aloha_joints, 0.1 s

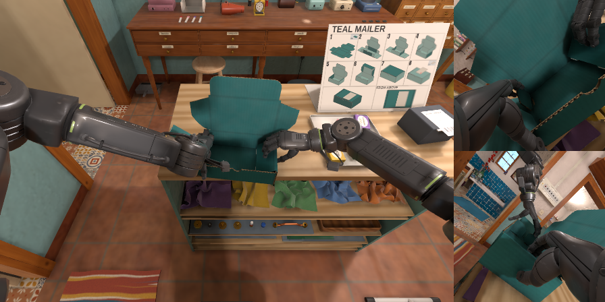R joints 48 49 -61 85 128 -51 -78, 522 -136 877, 8 46 -88, 14 87 47, 30, tips 13 18 105, 17 60 105, 3 60 105, -10 60 102, -23 62 92. L joints 98 27 -124 114 31 -63 108, 517 55 878, 14 -2 -99, -98 10 -14, 81, tips 12 23 95, 17 -105 94, 2 -112 90, -11 -102 94, -24 -100 76. Torso joints 709. Base. Head 0 50. Camera 128 -1 1375, 64 0 -77, 0 -100 0
[1.703, 0.470, -2.168, 1.990, 0.545, -1.095, 1.879, 1.00, 0.012, 0.023, 0.095, 0.017, -0.105, 0.094, 0.002, -0.112, 0.090, -0.011, -0.102, 0.094, -0.024, -0.100, 0.076, 0.846, 0.859, -1.070, 1.482, 2.234, -0.886, -1.367, 0.37, 0.013, 0.018, 0.105, 0.017, 0.060, 0.105, 0.003, 0.060, 0.105, -0.010, 0.060, 0.102, -0.023, 0.062, 0.092, 0.709, 0.000, 0.000, 0.000, -0.001, 0.872]

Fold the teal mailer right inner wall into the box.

[1.701, 0.468, -2.169, 1.976, 0.569, -1.075, 1.864, 1.00, 0.013, 0.023, 0.095, 0.017, -0.105, 0.093, 0.003, -0.106, 0.094, -0.011, -0.102, 0.094, -0.024, -0.099, 0.076, 0.915, 0.854, -1.142, 1.499, 2.132, -0.879, -1.249, 0.18, 0.014, 0.021, 0.104, 0.017, 0.058, 0.105, 0.004, 0.057, 0.105, -0.010, 0.060, 0.102, -0.023, 0.062, 0.092, 0.709, 0.000, 0.000, 0.000, -0.002, 0.872]
